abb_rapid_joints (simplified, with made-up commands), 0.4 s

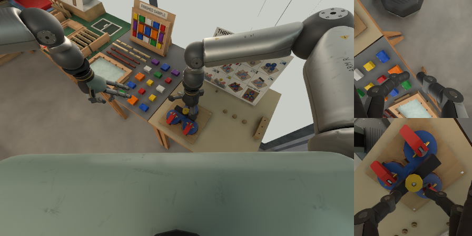R joints 91 20 -108 108 -73 -5 162, 447 -60 136, 1 -1 -100, 97 26 1, 40, tips 0 -30 145, 23 98 133, 0 28 146, -23 96 135. L joints 112 59 -119 120 -76 5 76, 446 313 221, 0 0 -100, -30 95 0, 10, tips 0 15 145, 23 -102 129, 0 -13 146, -23 -102 129. Torso joints 882. Base. Camera 117 3 727, 42 -1 -91, -1 -100 0
T_ROB_R: MoveAbsJ [90.5,20.3,-107.5,107.7,-73.4,-5.4,161.6], v10, fine, tool0;
T_ROB_R: g_MoveTo 39.8;
T_ROB_R: Set_thumb [0.0,-29.6,144.7];
T_ROB_R: Set_index [23.0,98.2,133.1];
T_ROB_R: Set_middle [0.0,27.9,146.1];
T_ROB_R: Set_ring [-23.0,95.7,134.7];
T_ROB_L: MoveAbsJ [112.0,59.3,-118.8,120.0,-76.1,4.7,76.0], v10, fine, tool0;
T_ROB_L: g_MoveTo 10.4;
T_ROB_L: Set_thumb [0.0,14.9,145.1];
T_ROB_L: Set_index [23.0,-102.4,129.3];
T_ROB_L: Set_middle [0.0,-13.2,146.4];
T_ROB_L: Set_ring [-23.0,-102.3,129.1];
Set_torso [882.3];
Set_base [0.0,0.0,0.0];

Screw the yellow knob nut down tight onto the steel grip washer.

T_ROB_R: MoveAbsJ [99.6,33.0,-113.9,116.6,-70.0,-1.3,137.5], v300, fine, tool0;
T_ROB_R: g_MoveTo 41.0;
T_ROB_R: Set_thumb [0.0,-30.6,144.7];
T_ROB_R: Set_index [23.0,102.2,129.1];
T_ROB_R: Set_middle [0.0,28.3,147.0];
T_ROB_R: Set_ring [-23.0,101.7,129.7];
T_ROB_L: MoveAbsJ [111.9,59.3,-118.9,119.9,-75.9,4.6,75.8], v10, fine, tool0;
T_ROB_L: g_MoveTo 10.5;
T_ROB_L: Set_thumb [0.0,15.1,144.3];
T_ROB_L: Set_index [23.0,-102.9,129.5];
T_ROB_L: Set_ring [-23.0,-102.4,128.9];
Set_torso [883.8];
Set_base [0.0,0.1,0.0];
